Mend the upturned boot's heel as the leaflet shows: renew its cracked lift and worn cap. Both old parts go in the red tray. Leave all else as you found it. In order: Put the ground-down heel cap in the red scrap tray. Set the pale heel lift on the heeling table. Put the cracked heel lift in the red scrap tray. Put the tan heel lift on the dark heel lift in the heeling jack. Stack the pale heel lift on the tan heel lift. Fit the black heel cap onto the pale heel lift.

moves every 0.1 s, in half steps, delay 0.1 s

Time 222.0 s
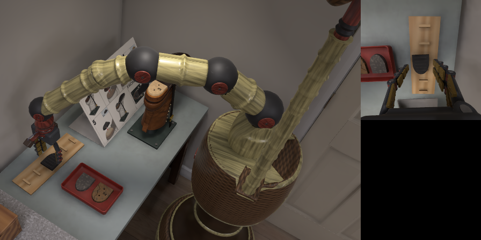C549 R423831461500600500413500550073e506694459

R504530502
R504524502
R502514502
hold
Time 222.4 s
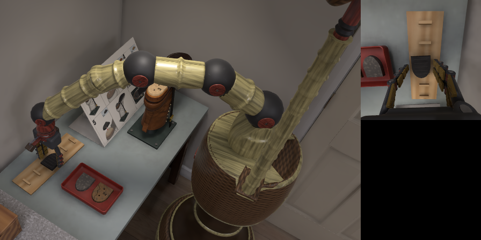C549 R424837461500600500414500550073e505698460

hold
R502496500500500500460
R502496500500500500460
R502496500500500500460
R504496502
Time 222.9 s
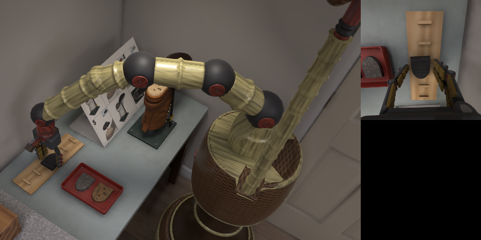C549 R423837461500600500414500550073e505698459

hold
R504496502500500500460
R502496500500500500460
R502496500500500500490
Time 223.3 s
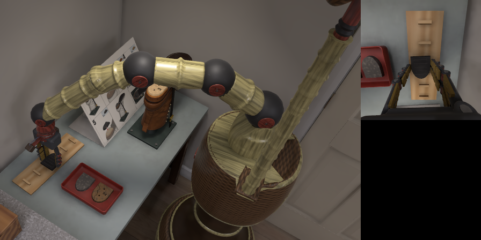C549 R424837461500600500414500550057e505698459

R502496500500500500490
R502496502500500502490
hold
hold
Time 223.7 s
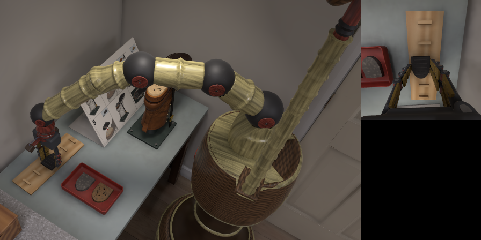C549 R424837461500600501414499550055e505698459

hold
hold
hold
R502484500
R504468502
